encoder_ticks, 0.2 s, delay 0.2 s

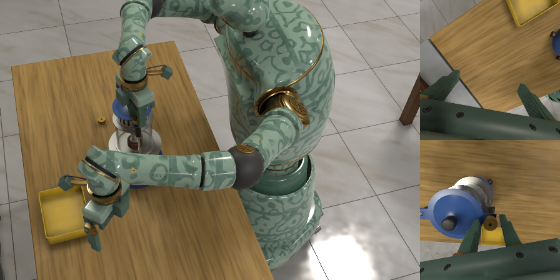R joints 132 -11 -88 63 -108 122 16, 486 119 295, -1 0 -100, -33 95 0, 36. L joints 142 47 -120 63 155 -122 12, 606 419 289, -1 -1 -100, -66 -75 2, 110. Torso joints 168. Base. Camera 636 1118 1361, -22 -62 -75, -96 28 5
3552,1918,1049,2770,817,3433,2233,36,3668,2579,683,2762,3810,662,2187,110,168,0,0,2048

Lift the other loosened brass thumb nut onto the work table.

3530,1916,1088,2775,754,3470,2790,36,3672,2581,682,2765,3812,659,2190,110,167,0,0,2048
